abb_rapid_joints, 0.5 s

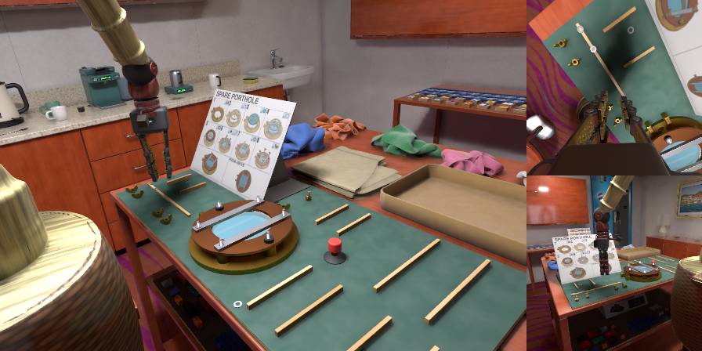R joints -41 10 43 91 -1 36 -18, 422 342 120, 0 -2 -100, 87 -50 0, 24. Torso joints 258. Base. Camera 109 -586 487, 53 75 -40, 79 -61 -8
MoveAbsJ [-41.3,10.1,43.0,91.1,-0.9,36.3,-18.2], vmax, fine, tool0;
g_MoveTo 24.1;
Set_torso [258.5];
Set_base [0.0,0.0,0.0];

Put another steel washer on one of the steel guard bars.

MoveAbsJ [-48.2,23.0,39.4,78.1,-0.6,39.5,-38.0], vmax, fine, tool0;
